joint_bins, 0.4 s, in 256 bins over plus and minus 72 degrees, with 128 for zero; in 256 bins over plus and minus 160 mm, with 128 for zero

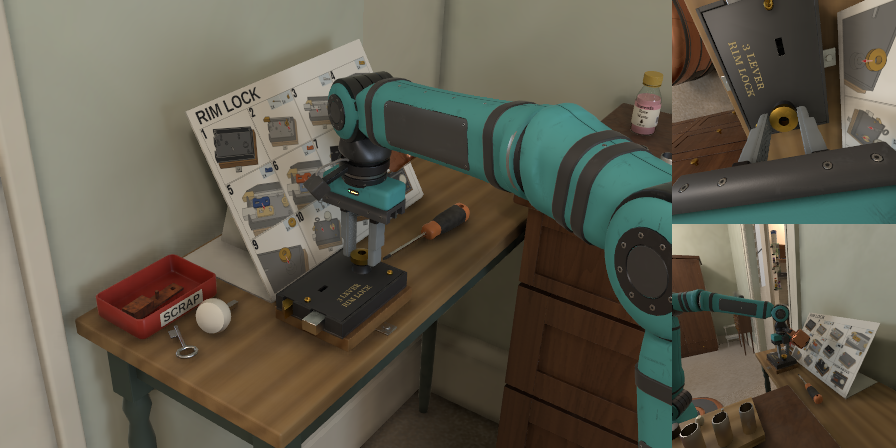R joints -4 9 94 0 77 64, 743 43 78, 0 0 -100, 87 49 0, 33. Base. Camera -200 497 725, 79 -35 -50, -40 -92 1

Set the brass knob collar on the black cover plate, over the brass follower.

128 128 128 128 128 127 106 128 128 128
